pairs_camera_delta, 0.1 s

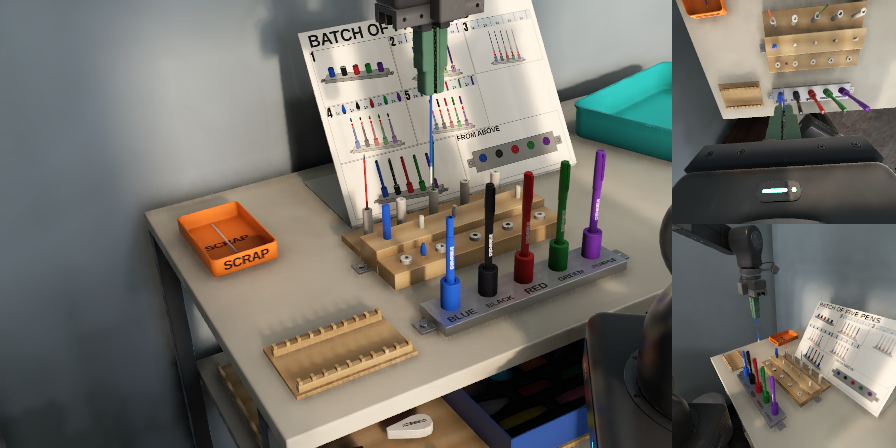R 107 -161 868, 7 88 47, 89 -27 37, 3. Camera 550, -7 -88 -47

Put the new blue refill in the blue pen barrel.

position x=+8 y=+16 z=-40 rotation rx=-0.3 ry=+0.3 rz=+0.0 grip=-2
